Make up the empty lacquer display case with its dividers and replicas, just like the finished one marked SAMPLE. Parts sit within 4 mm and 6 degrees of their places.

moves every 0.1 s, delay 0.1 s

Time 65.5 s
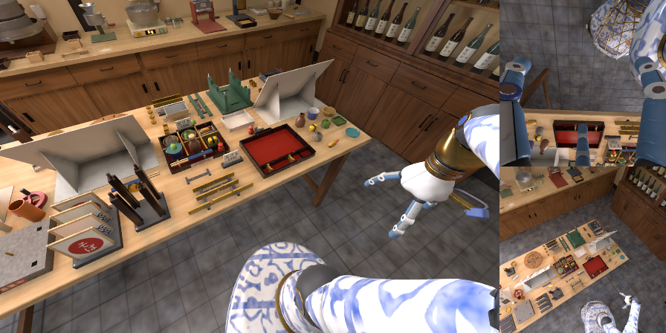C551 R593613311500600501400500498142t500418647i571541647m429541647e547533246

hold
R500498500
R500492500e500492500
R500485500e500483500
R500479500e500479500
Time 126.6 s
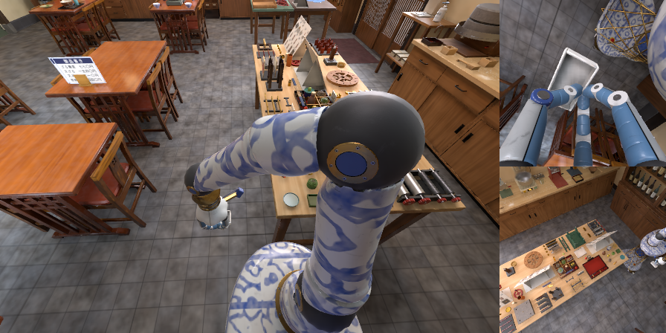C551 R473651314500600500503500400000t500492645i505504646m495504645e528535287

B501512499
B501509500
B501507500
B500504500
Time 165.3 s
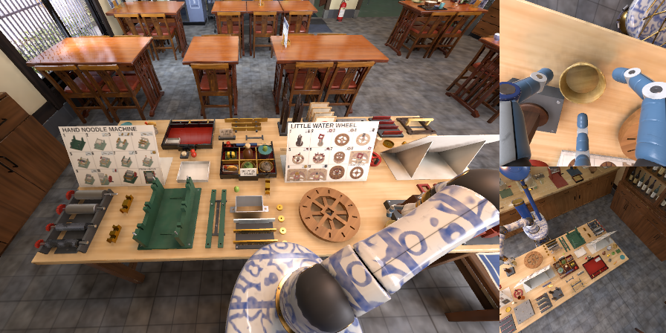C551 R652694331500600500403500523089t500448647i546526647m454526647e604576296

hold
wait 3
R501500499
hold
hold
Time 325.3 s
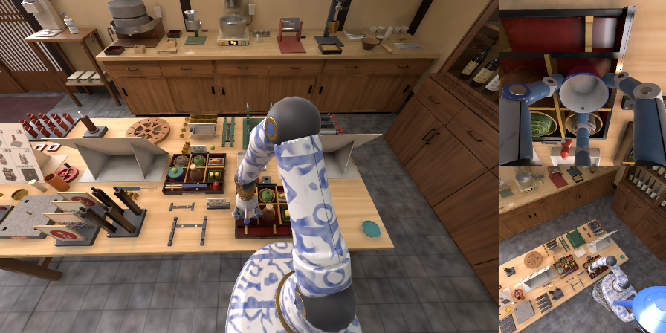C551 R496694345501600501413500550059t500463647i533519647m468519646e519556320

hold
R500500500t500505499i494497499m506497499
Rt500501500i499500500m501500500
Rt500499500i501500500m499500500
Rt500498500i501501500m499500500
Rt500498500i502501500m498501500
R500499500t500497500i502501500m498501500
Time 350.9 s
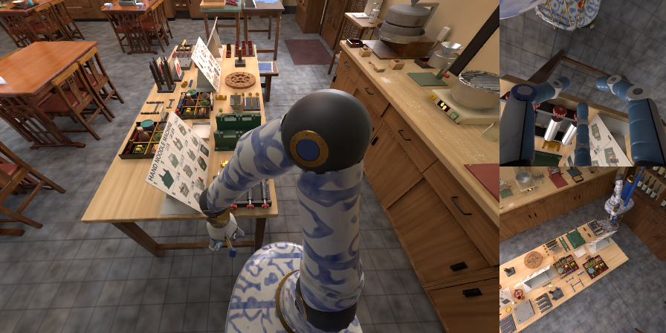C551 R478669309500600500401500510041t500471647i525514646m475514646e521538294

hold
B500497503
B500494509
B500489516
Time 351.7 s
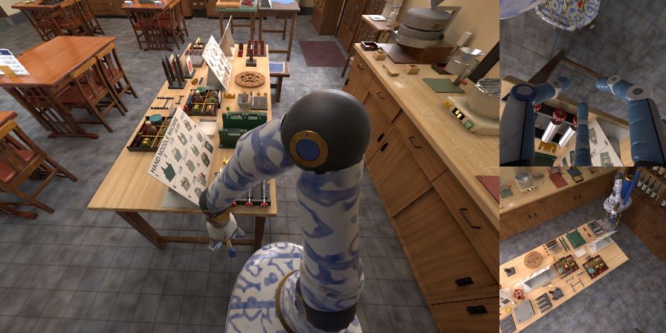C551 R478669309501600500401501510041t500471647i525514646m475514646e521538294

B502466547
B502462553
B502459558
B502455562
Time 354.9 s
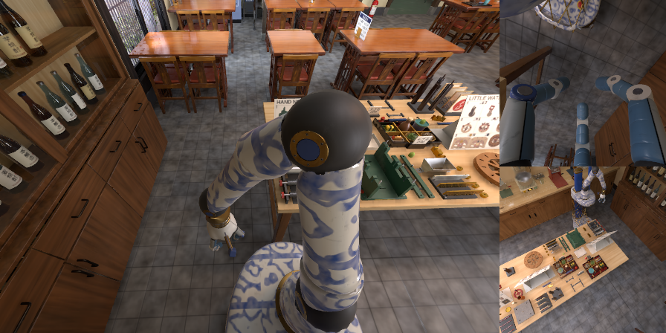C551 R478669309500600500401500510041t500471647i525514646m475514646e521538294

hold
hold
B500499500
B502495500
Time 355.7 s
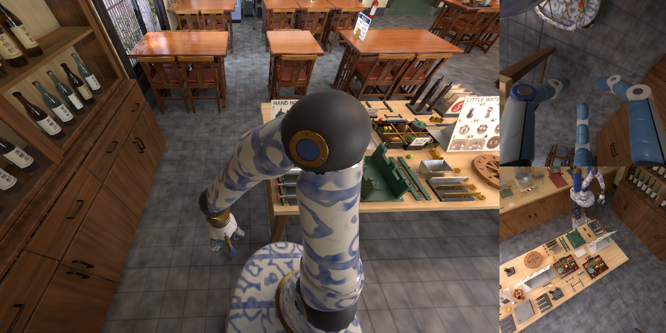C551 R478669309501600500401501510041t500471647i525514646m475514646e521538294

B517459500
B520453501
B522448501
B523444501
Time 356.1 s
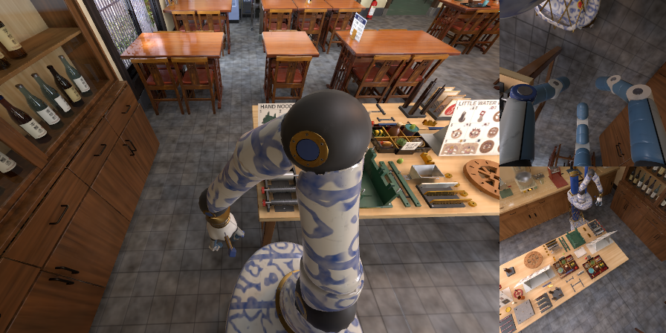C551 R478669309501600500401501510041t500471647i525514646m475514646e521538294

B524440501
B526438501
B527437501
B526437501
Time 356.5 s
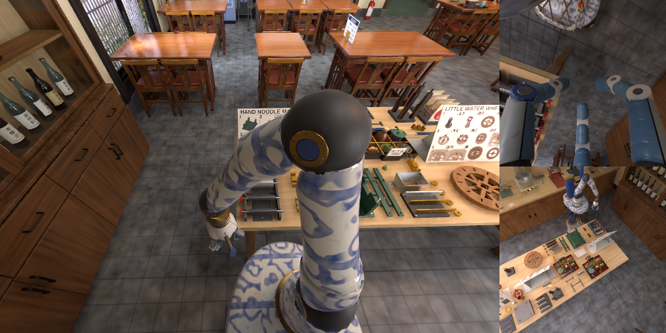C551 R478669309500600500401500510041t500471647i525514646m475514646e521538294

B526437501
B525439500
B525441501
B523445501
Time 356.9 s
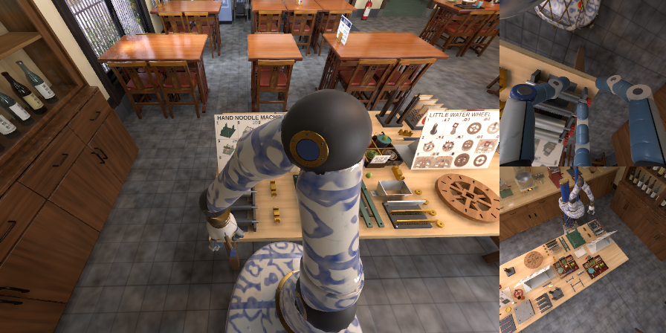C551 R478669309500600500401500510041t500471647i525514646m475514646e521538294

B521448501
B519454501
B517460500
B514466500
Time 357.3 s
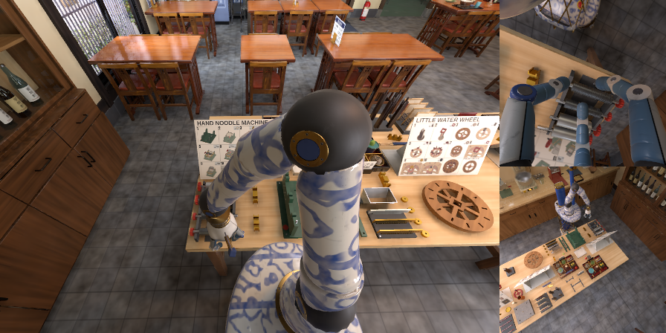C551 R478669309500600500401500510041t500471647i525514646m475514646e521538294

B512473501
B509480500
B505488500
hold
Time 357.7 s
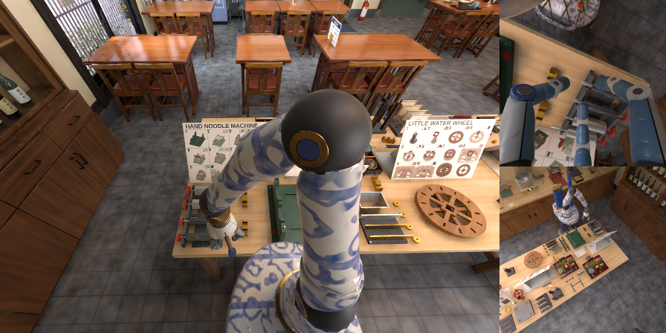C551 R478669309500600500401500510041t500471647i525514646m475514646e521538294

hold
hold
hold
hold
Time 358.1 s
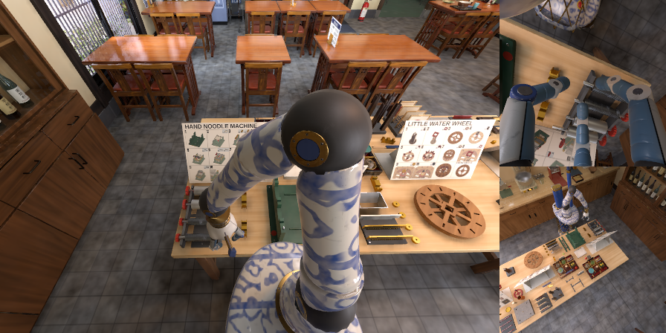C551 R478669309500600500401500510041t500471647i525514646m475514646e521538294

hold
R508500504
R519500510
R533500517
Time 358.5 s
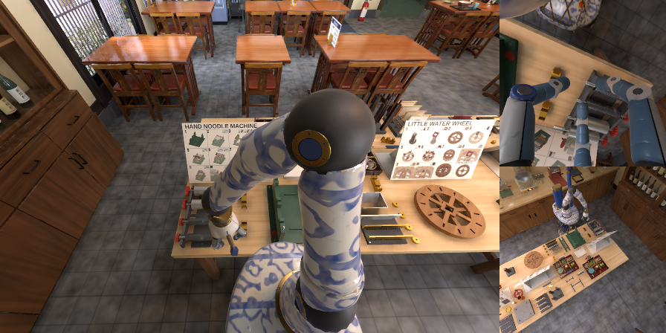C551 R482669312500600500401500510041t500471647i525514646m475514646e523538294

R544500523
R552499528
R556499530
R558500530
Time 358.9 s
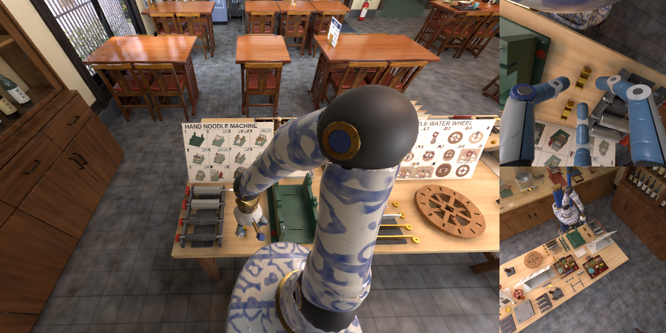C551 R504669324500600500401500510041t500471647i525514646m475514646e535536293

R558500530500500499500
R558499531
R558499531
R558499531
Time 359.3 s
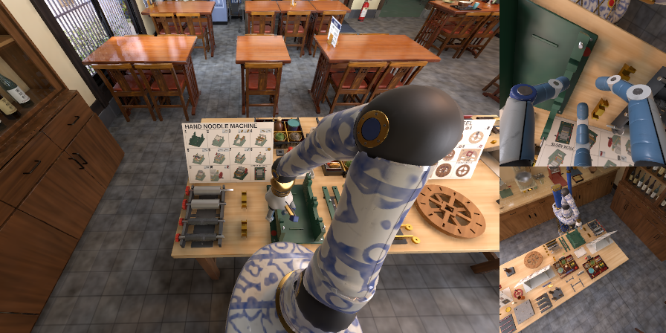C551 R530669338499600500401499510041t500471647i525514646m475514646e547538296

R558500531
R558500531
R558499532
R558499532
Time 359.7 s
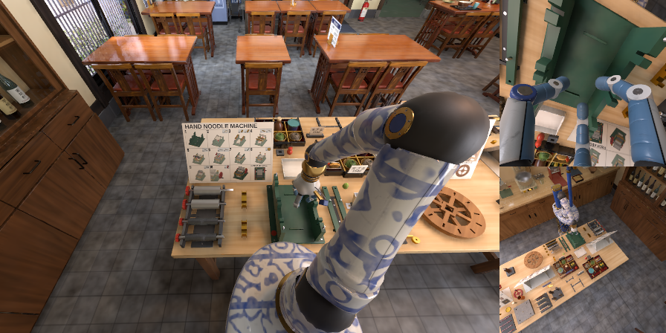C551 R555669352499600500401499510041t500471647i525514646m475514646e560543300

R558500532500501499500e532518510
R558500532
R558500532
R557501531
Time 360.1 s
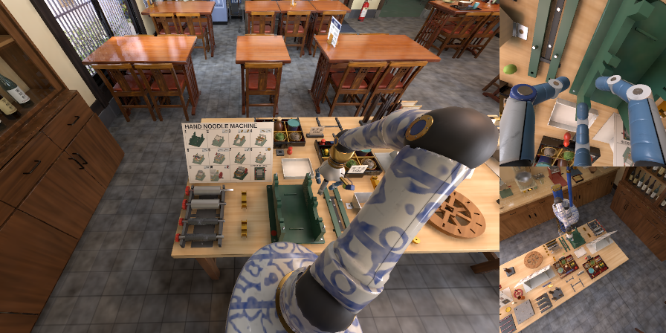C551 R581668366499600499401499511041t500471647i525514646m475514646e574552304

R557502531
R556506531
R553512530
R547521527
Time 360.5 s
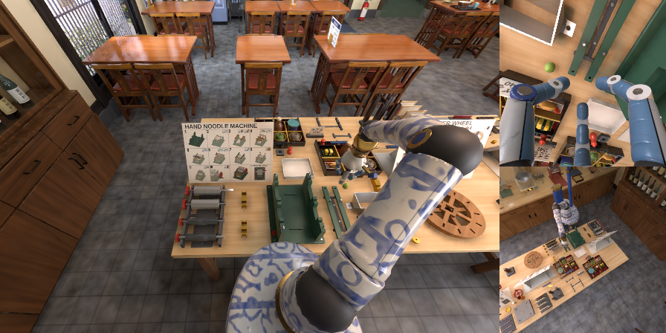C551 R605671379499600499401499511041t500471647i525514646m475514646e586567312

R540529523
R528538516
R516543510
R506536506
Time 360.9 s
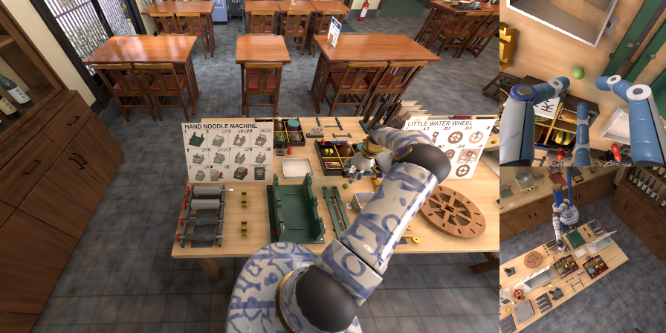C551 R619687386499600499401499511041t500471647i525514646m475514646e592586319

R501525503
R499513501
hold
hold
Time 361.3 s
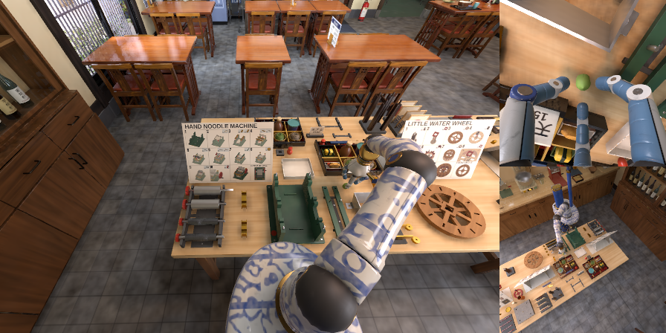C551 R619694386500600500401500511041t500471647i525514646m475514646e592590321

hold
hold
R499505503
R498510505
R498515504
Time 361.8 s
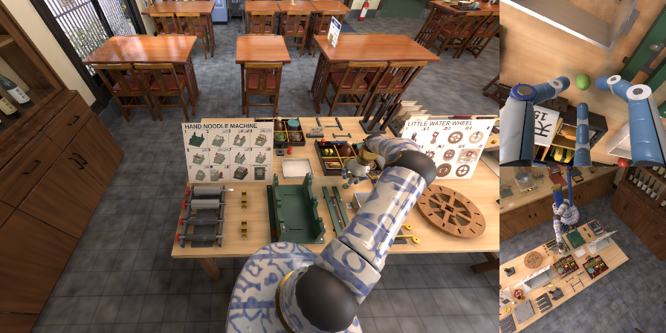C551 R619695387500600500401500511041t500471647i525514646m475514646e592592322

R498516502
R499515500
R500512500
R500507500
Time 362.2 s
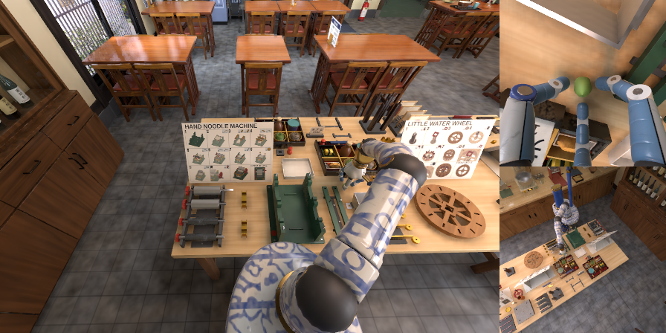C551 R618702388500600500401500511041t500471647i525514646m475514646e592597323

hold
hold
Rt500503500i498499500m502499500
Rt500509500i493496500m507496500
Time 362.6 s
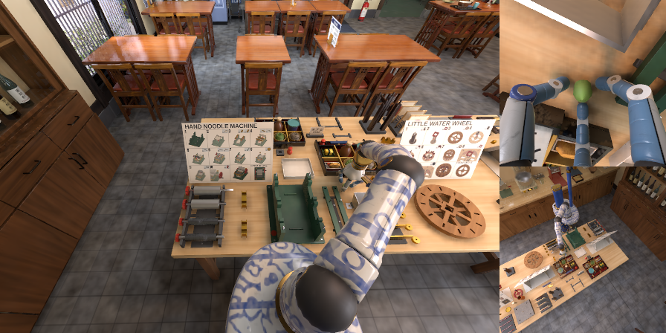C551 R618703388500600500401500511040t500472647i524514646m475514646e592597324

Rt500512500i490494500m510494500
Rt500512500i490494500m510494500
Rt500505500i494496500m509495500
Rt500502499i498498499m501499499
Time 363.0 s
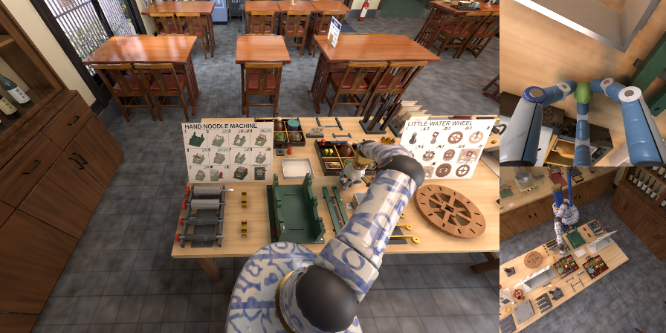C551 R618703388500600500401500511021t500482648i517510648m484509648e592597324

Rt500506497i493495496m506497496
Rt500511495i487493493m511494493
Rt500512494i485491492m514492492
Rm513493493
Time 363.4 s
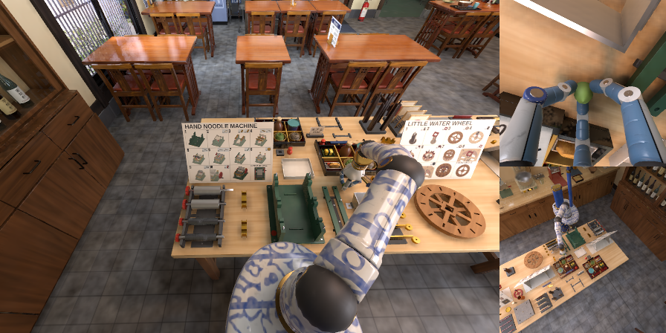C551 R618703388500600500401500511020t500483647i516510647m484509646e592597324

hold
hold
R500491500
R500480500
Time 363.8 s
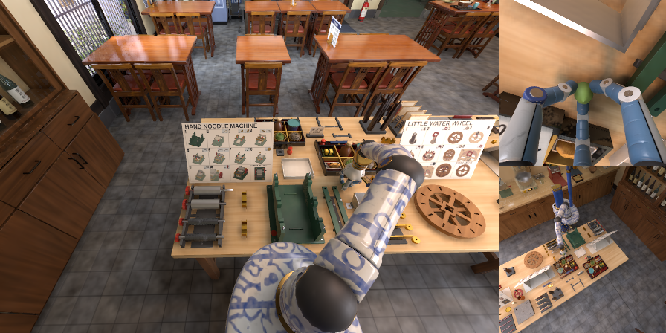C551 R618702388500600500401500511020t500483646i516510647m484509646e592596323

R500466499
R500454500
R499445499
R498441495
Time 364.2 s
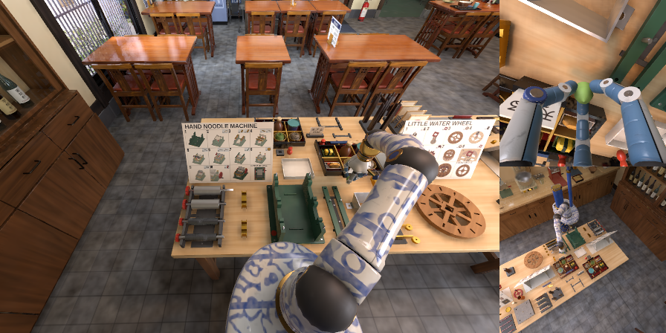C551 R618683388500600501401500511020t500483646i516510647m484509646e590583319

R495444483499503501500
R490450470499505501500e494454469
R485463457500506500500
R483475447500508501500
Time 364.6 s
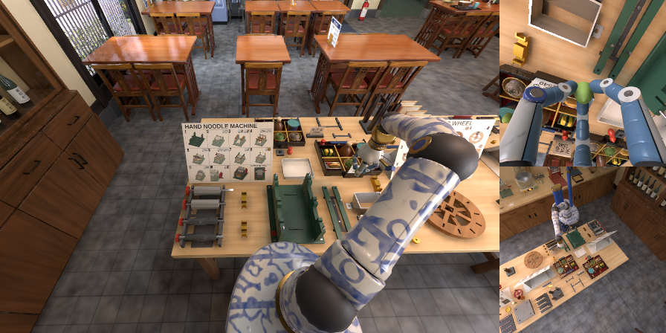C551 R614662376501600501401501517020t500483646i516510647m484509646e587563306

R481486442499509501500
R480493440498509501500
R479497440499509501500
R479500440499509501500
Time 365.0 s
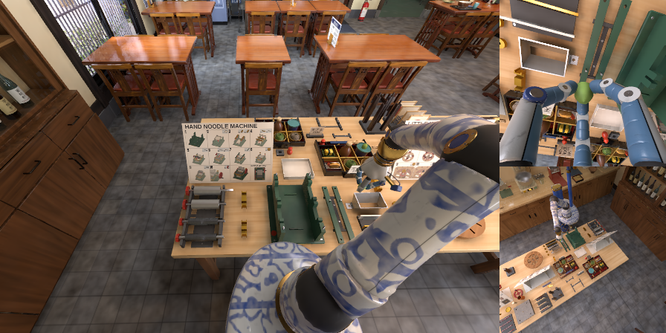C551 R605657350501600501405501531020t500483646i516510647m484509646e577546289

R480500440499508502500
R480500440499508502500
R482500445499508501500
R483500452499507501500
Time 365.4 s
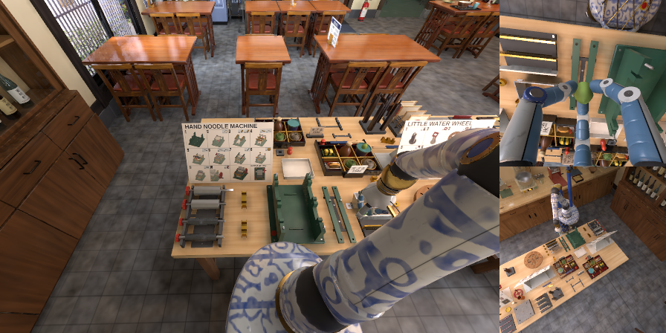C551 R597657324501600501409500542019t500483646i516510647m484509646e564536276

R487501464498505501500
R492501476499504501500
R497500488
hold
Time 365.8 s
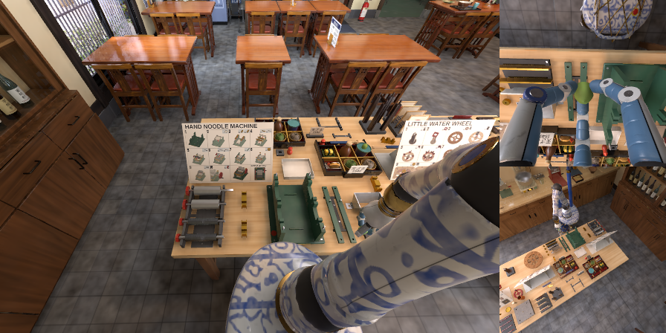C551 R593657313500600501412499548019t500483646i516510647m484509646e557534272

R500500500499500500500
Ri485490491
hold
hold
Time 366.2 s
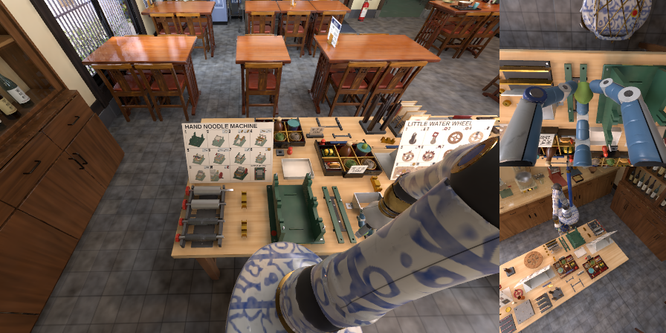C551 R593657313500600500412500548019t500483646i516510647m484509646e557534272

hold
B499503500
B497508500
B496512500
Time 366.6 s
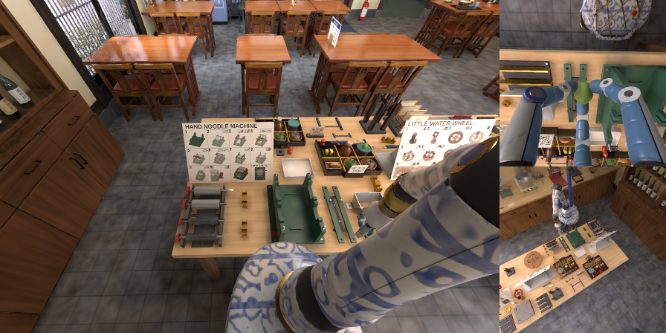C551 R593658313500600500412500548019t500483646i516510647m484509646e557534272

B495516500
B493520499
B491524499
B490527500
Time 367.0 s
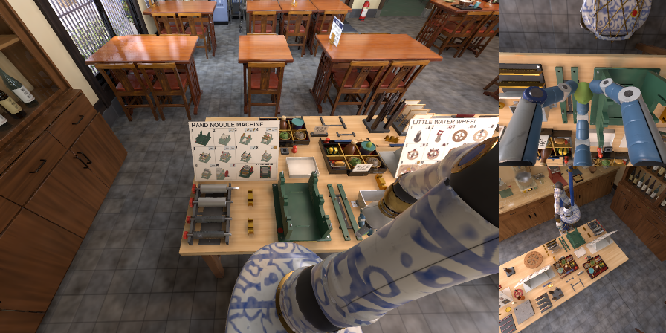C551 R593658313500600500412500548019t500483646i516510647m484509646e557534272

B490530499
B489533499
B487536499
B486539499
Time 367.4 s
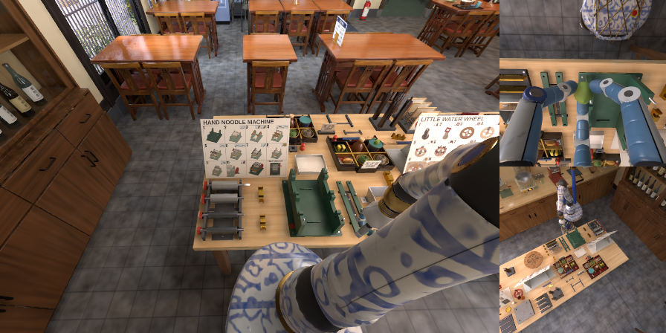C551 R593658313500600500412500548019t500483646i516510647m484509646e557534272

B486541500
B485543499
B484543499
B484544499
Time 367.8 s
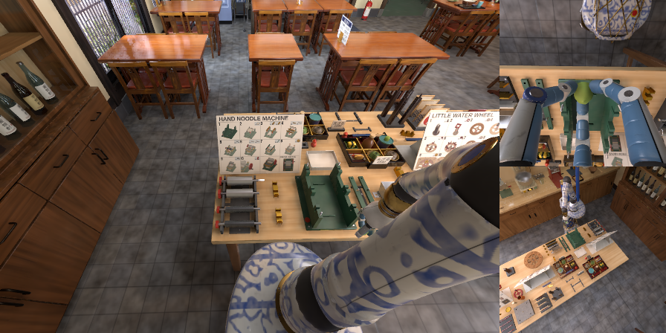C551 R593657313500600500412500548019t500483646i516510647m484509646e557534272

B484546499
B484547499
B484547499
B484545499
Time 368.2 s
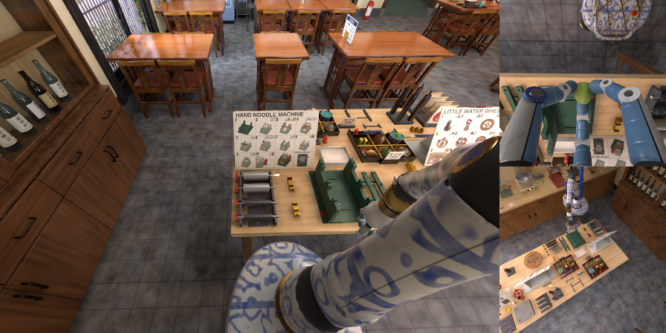C551 R593657313500600500412500548019t500483646i516510647m484509646e557534272

B484544499
B484544499
B485543499
B486540499
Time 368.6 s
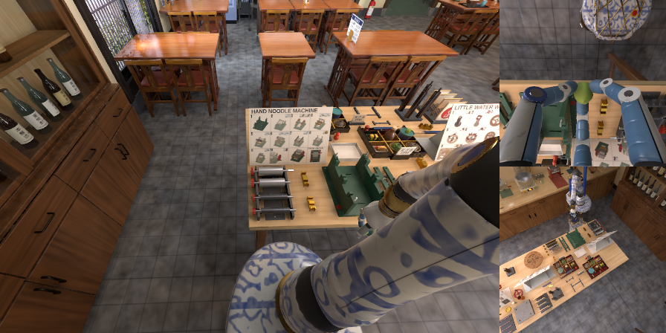C551 R594657313500600500412500548019t500483646i516510647m484509646e557534272

B487538500
B488535500
B488533499
B489530499
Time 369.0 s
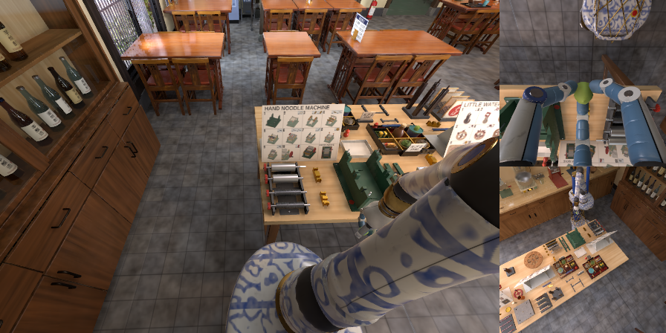C551 R593657313500600500412500548019t500483646i516510647m484509646e557534272

B491526499
B492522500
B493519500
B495515500
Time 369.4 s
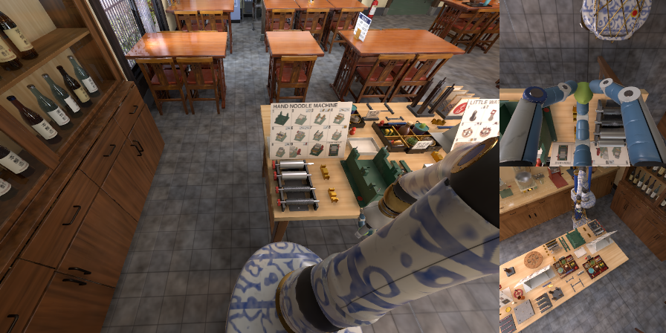C551 R593657313500600500412500548019t500483646i516510647m484509646e557534272

B496512500
B498507500
B499503499
B500503497
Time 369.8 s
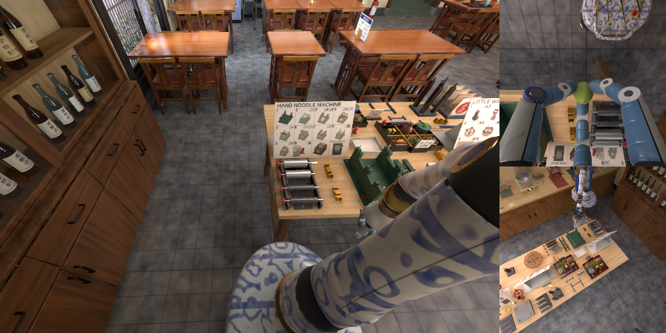C551 R593657313500600500412500548019t500483646i516510647m484509646e557534272

B500506492
B500510486
B500514480
B501518473
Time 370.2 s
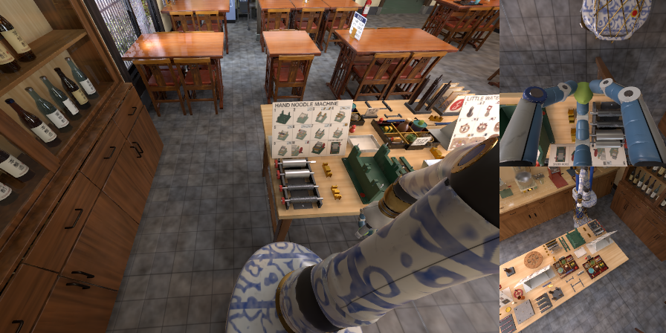C551 R593658313500600500412500548019t500483646i516510647m484509646e557534272

B501523467
B501527462
B501530457
Ri486489491m512494494 B501534451
